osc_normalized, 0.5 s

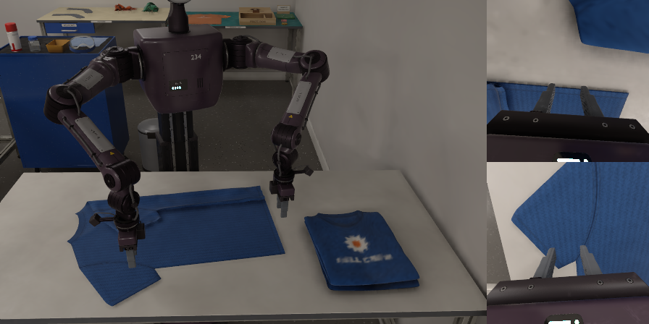R 544 -301 869, 0 0 -100, -98 21 0, 42. L 484 220 867, -1 0 -100, 98 -21 -1, 44. Base. Camera 1554 -364 1753, -80 33 -50, 37 93 1

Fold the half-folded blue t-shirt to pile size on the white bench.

[0.054, -0.053, -0.033, 0.000, 0.000, 0.000, 0.24, 0.091, -0.059, -0.029, 0.000, 0.000, 0.000, 0.21, 0.000, 0.000, 0.000]
